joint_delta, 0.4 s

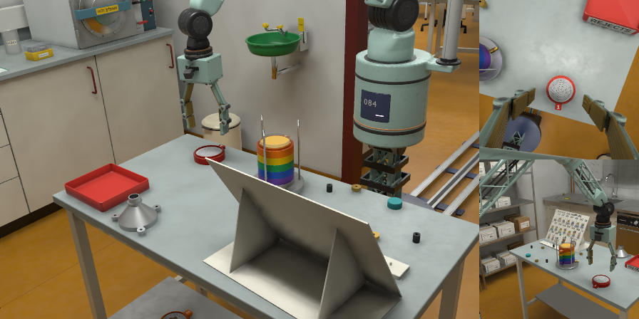R joints 20 45 98 1 38 -29, 793 -265 120, -1 2 -100, 14 -99 -2, 126. Torso joints 154. Base. Camera 1877 890 756, -66 -62 -44, -66 75 -6

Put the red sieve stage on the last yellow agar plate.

R500529511487451510500
